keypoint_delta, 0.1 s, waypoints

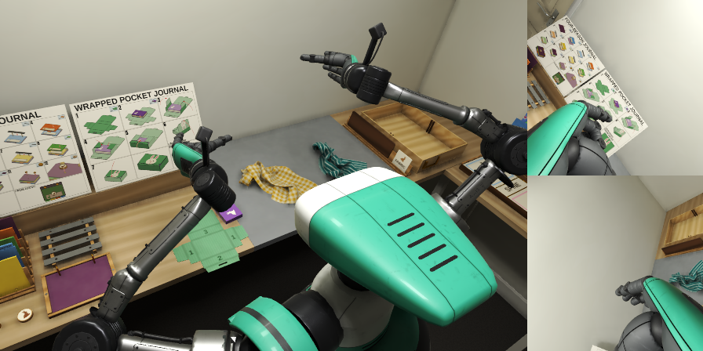R 173 399 895, -78 15 60, 62 25 74, 96, tips 15 -12 123, 21 106 124, 4 106 125, -13 107 122, -28 104 102. L -88 530 702, 28 17 95, 95 -20 -24, 72, tips 15 12 123, 15 -105 124, 6 -44 75, -10 -40 66, -21 -39 60. Base. Camera 1066, 7 67 74, 100 -10 0

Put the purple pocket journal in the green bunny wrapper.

R501500500501500500501499501 L502500500503499499494501501t500500500i500500501m500500500r500500500l500500500 B566529446
